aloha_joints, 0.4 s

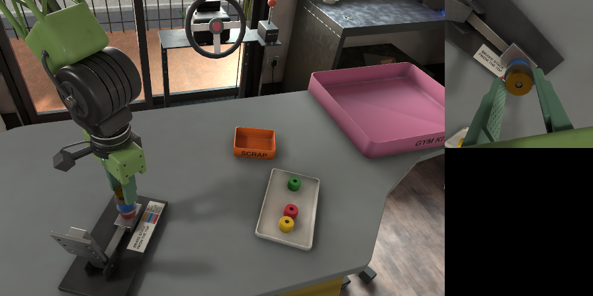R joints 4 50 90 0 40 -78, 948 -64 94, 0 0 -100, -96 28 0, 37. Torso joints 723. Base. Camera 1290 -365 613, -31 67 -67, 88 47 5
[0.073, 0.866, 1.568, 0.004, 0.705, -1.364, 0.36, 0.723, 0.000, 0.000, 0.000]

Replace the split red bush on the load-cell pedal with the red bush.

[0.073, 0.866, 1.568, 0.000, 0.703, -0.694, 0.36, 0.723, 0.000, 0.000, 0.000]
